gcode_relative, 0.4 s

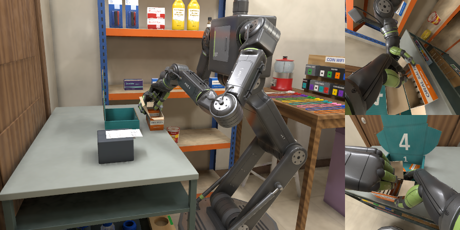R 380 -94 63, -1 67 -74, 100 0 -1, 54, tips 15 12 124, 24 81 125, 6 81 125, -10 43 56, -22 41 51. L 373 -58 91, 41 -13 -90, -4 99 -16, 0, tips 15 -36 125, 16 -58 126, 6 -43 74, -10 -40 66, -22 -39 59. Base. Camera 593 1127 372, -24 -94 -26, -97 24 2

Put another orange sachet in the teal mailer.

T1 G91 G1 X0.0 Y0.0 Z0.0 A0.0 B0.0 C0.0 S39.4
T2 G91 G1 X0.1 Y-2.3 Z-13.8 A0.0 B0.0 C0.0 S0.2
